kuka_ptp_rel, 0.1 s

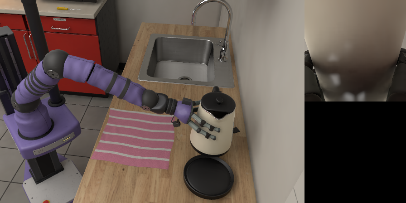R joints -20 39 25 84 3 -18 -109, 689 495 174, 72 66 -21, -68 74 0, 126, tips 19 -73 146, 18 73 146, -18 68 147, -18 -69 147. Torso joints 454. Camera 1143 -135 887, -61 46 -65, 60 80 0

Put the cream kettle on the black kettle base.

PTP_REL {A1 1.89, A2 0.58, A3 0.61, A4 -0.89, A5 -1.53, A6 0.85, A7 0.75}
GRIP(116.1)
SET_index({index_x 0.0, index_y -1.3, index_z 0.1})
